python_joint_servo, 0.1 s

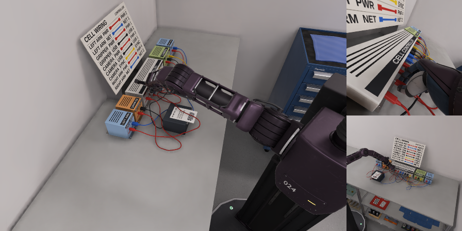R joints 125 73 119 57 -13 21 -91, 35 -775 53, 12 -19 -97, -85 -53 0, 7, tips 12 29 104, 19 48 106, 5 49 105, -9 36 47, -18 35 43. Torso joints 685. Base. Camera 548 -49 831, -46 -50 -73, -74 68 0
arm.servo_j([2.186, 1.273, 2.072, 0.986, -0.227, 0.367, -1.594])
arm.gripper.move(0.007)
arm.move_thumb(0.012, 0.029, 0.104)
arm.move_index(0.019, 0.048, 0.106)
arm.move_middle(0.005, 0.049, 0.105)
arm.move_ring(-0.009, 0.036, 0.047)
arm.move_little(-0.018, 0.035, 0.043)
torso.move(0.685)
base.move(0.000, 0.000, 0.000)

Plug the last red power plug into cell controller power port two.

arm.servo_j([2.180, 1.277, 2.083, 0.976, -0.231, 0.371, -1.592])
arm.gripper.move(0.000)
arm.move_thumb(0.013, 0.043, 0.099)
arm.move_index(0.018, 0.039, 0.103)
arm.move_middle(0.005, 0.045, 0.104)
arm.move_ring(-0.009, 0.037, 0.047)
